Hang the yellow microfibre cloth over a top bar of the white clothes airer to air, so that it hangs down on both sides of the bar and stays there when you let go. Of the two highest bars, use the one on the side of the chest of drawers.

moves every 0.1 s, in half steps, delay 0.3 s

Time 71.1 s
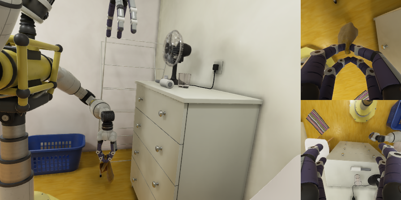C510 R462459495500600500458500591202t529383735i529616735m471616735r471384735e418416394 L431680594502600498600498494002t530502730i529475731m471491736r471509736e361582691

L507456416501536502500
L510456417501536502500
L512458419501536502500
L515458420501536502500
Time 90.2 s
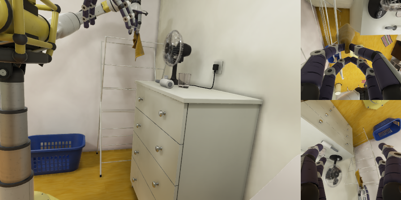C510 R445448506514589544405500530202t529383735i529616735m471616735r471384735e434399354 L460428679501598481533482407002t530502730i529475731m471491736r471509736e354398698

R472502578 L483508547483500493500
R473502575502502499500 L486508542483498493500
R473502573502504499500 L489508537484498495500
R471502576 L487508538484500495500
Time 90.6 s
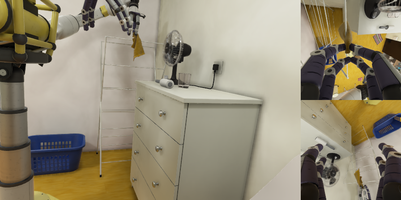C510 R440449520515589544405500532202t529383735i529616735m471616735r471384735e437392369 L457429688505595469531469410002t530503730i529475731m471491736r471509736e349406703

R469502577504502499500 L488508529484500495500
R471502576504504499500e496470575 L493508519484500495500
R471502576e492470574 L497506511484500495500
R471502576502502499500 L498502507484500495500
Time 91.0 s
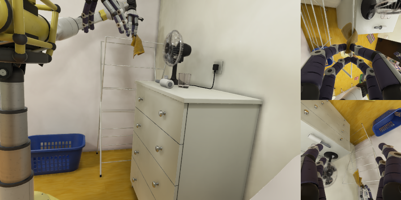C510 R433449538517589543407500536202t529383735i529616735m471616735r471384735e439385386 L454430697510589455530455416002t530503730i529475731m471491736r471509736e345412707

R471502576502504499500 L493506517483500493500t500487493e484518509
R471502576 L491512530483500493500
R469502577504504499500 L487518533483500493500
R473502573 L490524528484498495500
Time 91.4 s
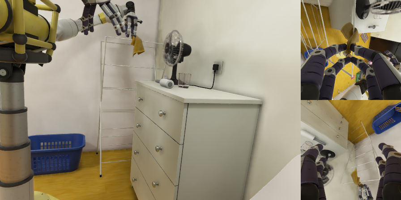C510 R427450554518589542408500538202t529383735i529616735m471616735r471384735e438379403 L453431699513582445528443422002t530503731i529475730m471491736r471509736e344416709

R477502568504502499500 L492526521486500494500
R479500559504502499500 L493526519486500496500
R483498547 L497530511489500497500
R487498538502502499500 L498532507489498497500
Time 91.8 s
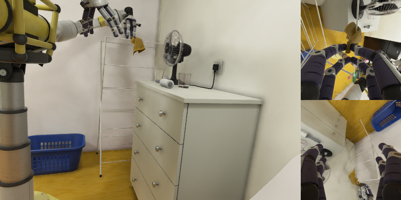C510 R421451570519589542409500542202t529383735i529616735m471616735r471384735e435375421 L451434705517574435525433430002t530503731i529476730m471491736r471509736e341421711

R491500526 L499522503488498495500
R495500516 L497512505488500495500
R496500508 L500518500490500495500
L503532495492500496500
